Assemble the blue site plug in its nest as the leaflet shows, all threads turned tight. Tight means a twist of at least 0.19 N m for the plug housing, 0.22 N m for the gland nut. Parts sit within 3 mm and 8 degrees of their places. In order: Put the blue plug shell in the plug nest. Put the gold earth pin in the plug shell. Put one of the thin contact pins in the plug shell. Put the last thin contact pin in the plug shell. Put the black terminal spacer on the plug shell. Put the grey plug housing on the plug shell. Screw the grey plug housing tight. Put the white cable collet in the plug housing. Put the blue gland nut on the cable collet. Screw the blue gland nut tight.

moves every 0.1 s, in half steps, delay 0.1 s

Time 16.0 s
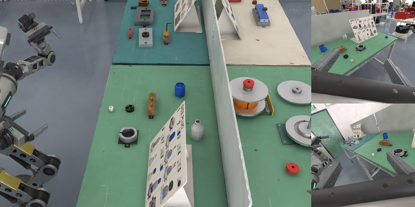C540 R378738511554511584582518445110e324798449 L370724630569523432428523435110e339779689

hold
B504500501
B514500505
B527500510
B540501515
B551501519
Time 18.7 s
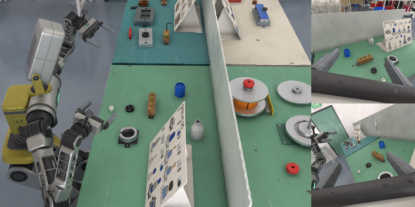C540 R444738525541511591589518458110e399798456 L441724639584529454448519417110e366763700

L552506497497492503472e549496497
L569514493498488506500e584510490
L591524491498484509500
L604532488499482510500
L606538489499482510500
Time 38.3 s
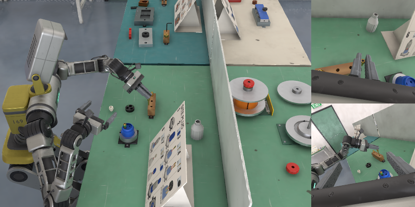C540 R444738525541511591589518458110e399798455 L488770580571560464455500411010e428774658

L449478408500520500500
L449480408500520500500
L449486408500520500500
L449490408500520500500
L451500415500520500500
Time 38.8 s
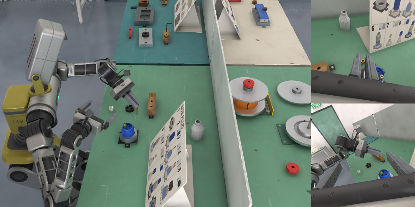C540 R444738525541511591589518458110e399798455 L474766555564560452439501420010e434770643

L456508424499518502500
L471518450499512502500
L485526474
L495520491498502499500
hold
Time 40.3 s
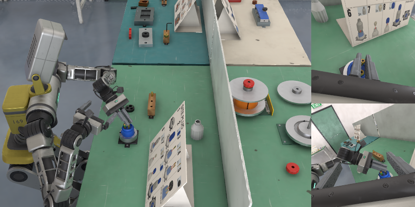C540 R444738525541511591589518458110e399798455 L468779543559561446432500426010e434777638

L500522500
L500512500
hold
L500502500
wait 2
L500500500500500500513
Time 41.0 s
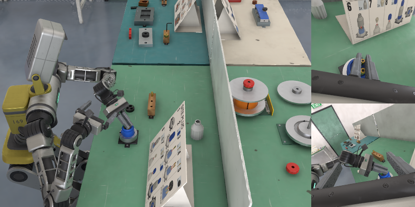C540 R444738525541511591589518458110e399798455 L468783543559561446432500426010e433779638

hold
hold
hold
L499488504
L497466513
R507498514497500500500 L504454532
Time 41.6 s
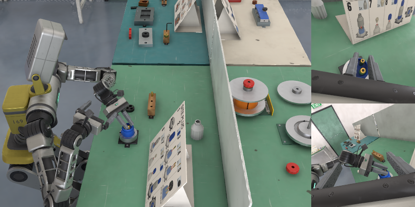C540 R444738525541511591589518458110e399798455 L468782543559561446432500426023e433779638

R519496537494502500500 L523458556500498500500
R531494557490504502500 L537466571498498499500
R538498566487504503500e525422474 L543472573
R542502569489506501500e551440501 L543474573
R545510577487506503500e581460531 L548474580500498500500
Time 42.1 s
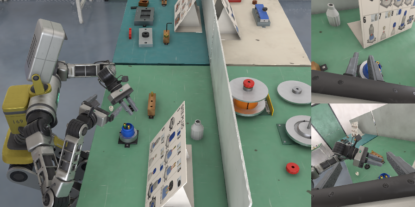C540 R451738538543519589587516454110e406783451 L475771560559560446433500426023e431774652

R546516585486506501460e594472550 L552474588
R549522588485506503460 L553474592498498499500
R549526588485506503460 L552474591
R547532587485506503460 L553478592
R546536585485506503464 L553478592
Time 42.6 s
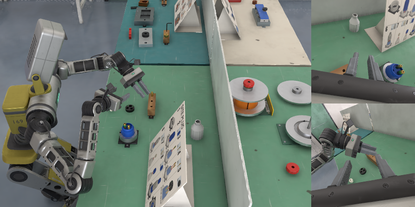C540 R463743561547531583585511448044e429777467 L489764583560559447434500425023e425772665

R547540584486508504500 L553482592500498497500
R547542584486508504500 L553484592
R546546583486508504500 L555486593500498500500
R545548580486506504500 L555488593500498500500
R544552578486506504500 L555492593498498499500
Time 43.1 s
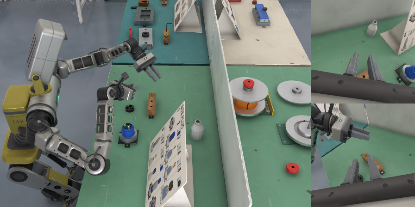C540 R476755583550544575581507442023e442775488 L504759609561559447435500424023e421769670

R542556577486508504500 L555496593
R541558576487508503500 L553502592
R540562573487508503500 L552508588501498498500
R539566569486508504500 L542510572
R534566562488508505500 L530510551
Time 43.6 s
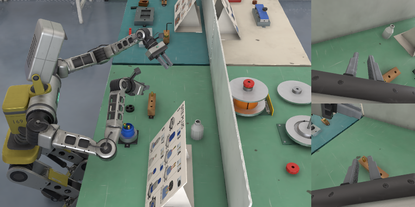C540 R488770603553555565577502436023e447776507 L518760633562558447435500424023e423765669

R526554550492506504500 L515506526498498499500
R520540535493504502500
R510522519
hold
L500500500
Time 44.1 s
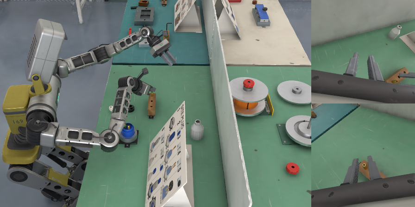C540 R493781612554560559574500433023e447777516 L521761638563557447436500423023e423764668

hold
R500502500
R502512504
R503522505
R505526507
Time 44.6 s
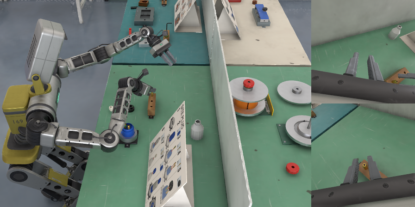C540 R493783613554560559574500433023e446778516 L521761638563557447436500423023e423764668

R503522505
R502514504
hold
hold
R500500500499502502477
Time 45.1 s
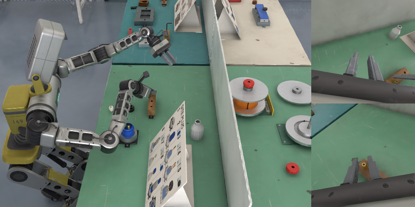C540 R494786614554560559574500433023e446779517 L521761638563557447436500423023e423764668

hold
R500500500500500500500
hold
hold
hold
R500476500
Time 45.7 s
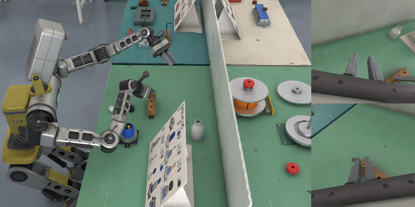C540 R494786614554560559574500432010e446779517 L521761638563557447436500423023e423764668

R500452500
R497440497
R494442492
R484454476500498500500
R470466454500496500500
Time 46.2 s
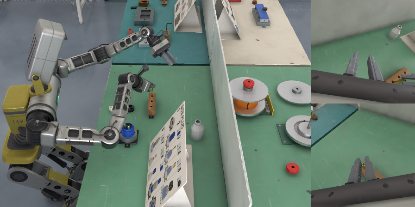C540 R493774613554560559574500432010e448772516 L521761638563557447436500423023e423764668

R460472433500494500500
R451474422500492500500
R447474417502492501500
R446476415500492503500
R444480414499492502500
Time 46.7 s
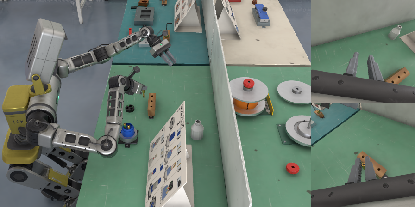C540 R481766593551560562578500437010e445773497 L521761638563557447436500423023e423764668

R444484414500492500500
R444486414500492500500
R444490414499492502500
R446498415499492502500
R448502419500492500500
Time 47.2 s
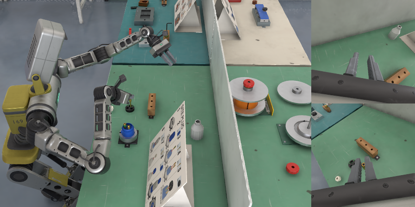C540 R466762570546560566582500442010e435774475 L521761638563557447436500423023e423764668

R459506434500492500500
R470508454499494502500
R484506476
hold
hold
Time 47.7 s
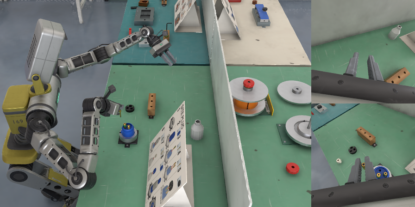C540 R457763557543560567584500446010e426775464 L521761638563557447436500423023e423764668

hold
R507478498
R514458493
R522460490
R529476488
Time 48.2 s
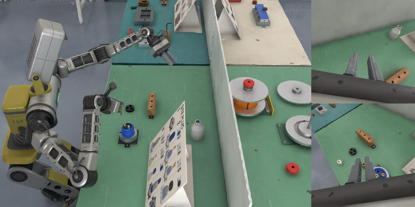C540 R459758556543560567584500446010e428773465 L521761638563557447436500423023e423764668

R529502488
R526530488
R523558488
R521572491
R512564495
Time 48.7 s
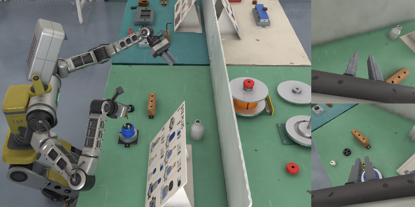C540 R467767553543560567584500446010e424778462 L521761638563557447436500423023e423764668

R504546498
R501530498
R500520500
R500520500
R500528500
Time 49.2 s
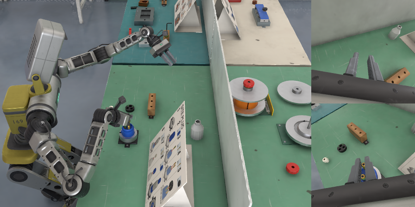C540 R467776553543560567584500446010e420782460 L521761638563557447436500423023e423764668

R500532500
R500532500
R500522500
R500512500
hold
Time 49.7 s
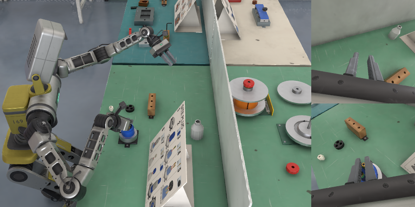C540 R467782553543560567584500446010e417784459 L521761638563557447436500423023e423764668

hold
R500502500500500500513
hold
hold
hold
R498496499
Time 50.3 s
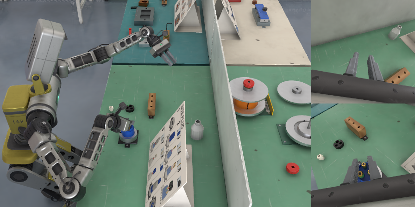C540 R467782553543560567584500446023e417784459 L521761638563557447436500423023e423764668

R495480496500502500500
R493464499500508500500
R495472522497520500500
R497490547495532503500
R497508568495546506500
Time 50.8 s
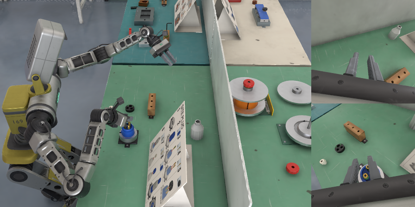C540 R466777557551562560576500435023e425782465 L521761638563557447436500423023e423764668

R497518581496558505540
R495526587496562505540e591482650
R493534586498564506535e574456651
R492540584498564506500e556436648
R490542583498564506500e535434652
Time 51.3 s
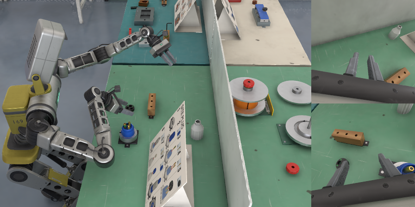C540 R465784577570566527535500406073e444778495 L521761638563557447436500423023e423764668

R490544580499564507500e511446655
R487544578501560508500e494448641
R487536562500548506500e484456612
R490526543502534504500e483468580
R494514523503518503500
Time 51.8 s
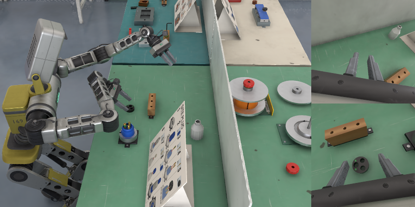C540 R462795597570570486481499402073e445761536 L521761638563557447436500423023e423764668

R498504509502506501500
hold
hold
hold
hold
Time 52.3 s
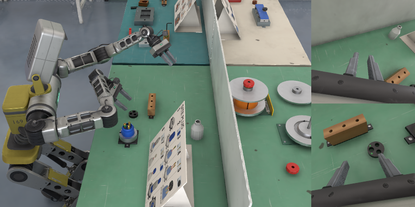C540 R462796599569571484478500402073e445761538 L521761638563557447436500423023e423764668

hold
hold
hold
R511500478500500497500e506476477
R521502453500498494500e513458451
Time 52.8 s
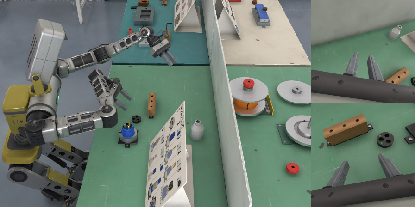C540 R462796598569571485478500402073e445761538 L521761638563557447436500423023e423764668

R528500435499498492500e511446437
R529502431499500492500e507448435
R530508439498500493500e502456444
R529518453498500496500e499470460
R525526474e501492477
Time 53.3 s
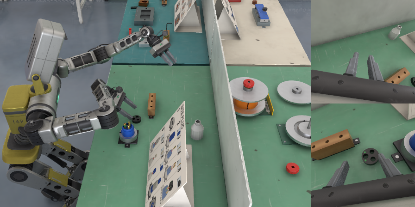C540 R471798581575565484479500402073e447747521 L521761638563557447436500423023e423764668

R522528490
R513520497
hold
hold
R500498500500500500460
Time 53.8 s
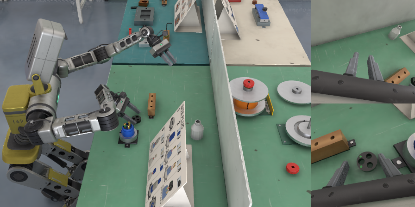C540 R474802580574565484479500402073e447749520 L521761638563557447436500423023e423764668

hold
hold
hold
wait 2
R498480499500496500500
R500460497500488500500
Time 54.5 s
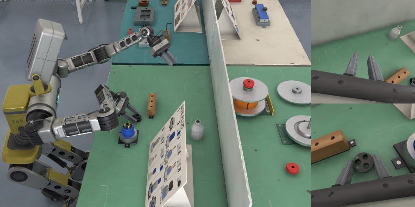C540 R474801579574565484479500402047e447748519 L521761638563557447436500423023e423764668

R500454494500472500500
R499458492500458500500
R497458487500448500500
R496456483500442500500
R494456479500440500500e466486382
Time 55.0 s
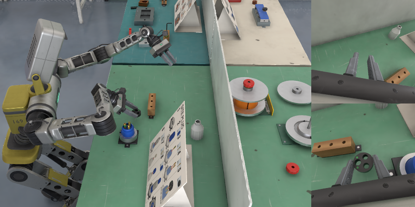C540 R473789577575565511514500401047e444741498 L521761638563557447436500423023e423764668

R494460476500440500500e456494382
R492462472500440500500e446504384
R490468468500440500500e439512392
R487470466500438500500e436518402
R487474463500438500500e438520419
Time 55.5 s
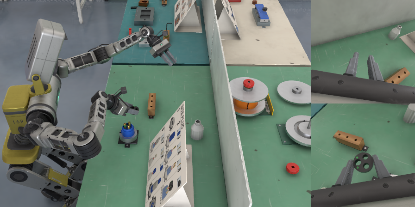C540 R471779570558565549565500424047e429742468 L521761638563557447436500423023e423764668

R488476461500442500500
R488480461500444500500
R486486457500442500500e471544466
R485492453500440500500e482546477
R483498455500442500500
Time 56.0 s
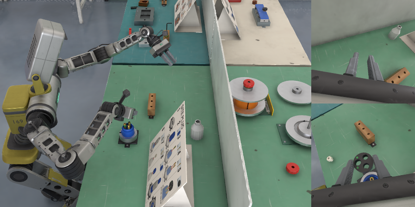C540 R467774558524565572595500468047e419752456 L521761638563557447436500423023e423764668

R482502459501448498500
R488514471501462498500
R493526484500478500500
R497522495499490502500
hold
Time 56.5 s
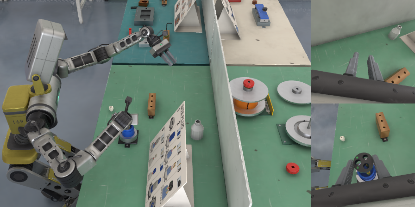C540 R464777550498564577600500502047e418756455 L521761638563557447436500423023e423764668

hold
hold
hold
R497500500
hold
hold
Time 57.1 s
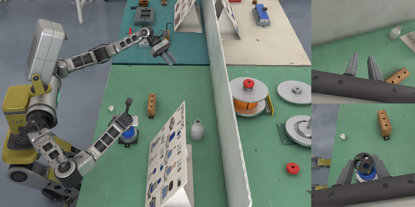C540 R464778550498564577600501502047e418756455 L521761638563557447436500423023e423764668

hold
R501502496500500497500
R501504493
R501504493500502500500
R501504496
R500508497
